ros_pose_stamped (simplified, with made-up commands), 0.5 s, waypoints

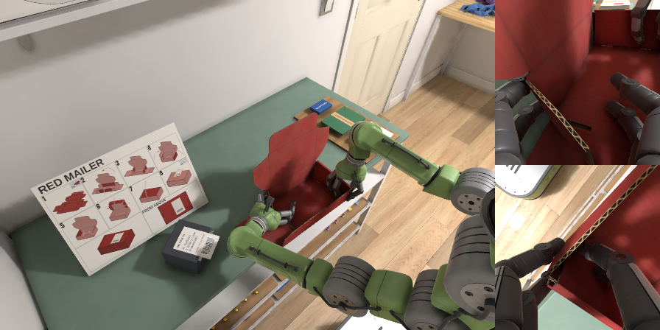R 463 -95 830, 0 12 -99, 74 67 8, 3, tips 19 -21 144, 18 -2 145, -18 26 145, -18 -15 143. L 575 90 834, 31 -89 -33, -95 -29 -10, 72, tips 19 44 147, 18 -44 147, -18 -44 146, -18 44 147. Base. Camera 149 587 1703, 52 -44 -73, -64 -77 0
right_pose: {position: {x: 0.4627, y: -0.0949, z: 0.8303}, orientation: {x: -0.401, y: -0.914, z: -0.053, w: 0.025}}
right_gripper: {position: 0.0028}
right_thumb: {thumb_x: 0.0190, thumb_y: -0.0207, thumb_z: 0.1442}
right_index: {index_x: 0.0184, index_y: -0.0019, index_z: 0.1450}
right_middle: {middle_x: -0.0184, middle_y: 0.0263, middle_z: 0.1452}
right_ring: {ring_x: -0.0184, ring_y: -0.0148, ring_z: 0.1434}
left_pose: {position: {x: 0.5749, y: 0.0903, z: 0.8338}, orientation: {x: 0.636, y: -0.509, z: 0.489, w: 0.312}}
left_gripper: {position: 0.0724}
left_thumb: {thumb_x: 0.0186, thumb_y: 0.0441, thumb_z: 0.1466}
left_index: {index_x: 0.0184, index_y: -0.0443, index_z: 0.1467}
left_middle: {middle_x: -0.0184, middle_y: -0.0438, middle_z: 0.1465}
left_ring: {ring_x: -0.0184, ring_y: 0.0443, ring_z: 0.1465}
base: {forward: 0.0000, left: 0.0000, turn_left: 0.000}

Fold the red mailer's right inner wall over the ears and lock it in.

right_pose: {position: {x: 0.4635, y: -0.0989, z: 0.8361}, orientation: {x: -0.394, y: -0.902, z: -0.162, w: 0.070}}
right_gripper: {position: 0.0004}
right_thumb: {thumb_x: 0.0183, thumb_y: -0.0029, thumb_z: 0.1362}
right_index: {index_x: 0.0184, index_y: -0.0381, index_z: 0.1140}
right_middle: {middle_x: -0.0184, middle_y: -0.0061, middle_z: 0.1321}
right_ring: {ring_x: -0.0184, ring_y: 0.0141, ring_z: 0.1286}
left_pose: {position: {x: 0.5717, y: 0.0900, z: 0.8181}, orientation: {x: 0.633, y: -0.521, z: 0.490, w: 0.296}}
left_gripper: {position: 0.0698}
left_thumb: {thumb_x: 0.0183, thumb_y: 0.0444, thumb_z: 0.1466}
left_index: {index_x: 0.0184, index_y: -0.0422, index_z: 0.1466}
left_middle: {middle_x: -0.0184, middle_y: -0.0433, middle_z: 0.1460}
left_ring: {ring_x: -0.0184, ring_y: 0.0358, ring_z: 0.1474}
base: {forward: 0.0000, left: 0.0001, turn_left: 0.000}
